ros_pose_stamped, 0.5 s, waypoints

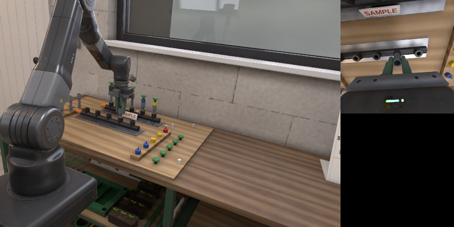R 573 74 104, 1 0 -100, 0 -100 0, 22. Base. Camera -348 -562 508, 87 36 -34, 41 -91 10
pose: {position: {x: 0.5730, y: 0.0736, z: 0.1036}, orientation: {x: 1.000, y: -0.002, z: 0.004, w: 0.000}}
gripper: {position: 0.0217}
base: {forward: 0.0000, left: 0.0000, turn_left: 0.000}

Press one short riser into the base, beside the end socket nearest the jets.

pose: {position: {x: 0.5728, y: 0.0740, z: 0.1060}, orientation: {x: 1.000, y: -0.003, z: -0.001, w: 0.001}}
gripper: {position: 0.0367}
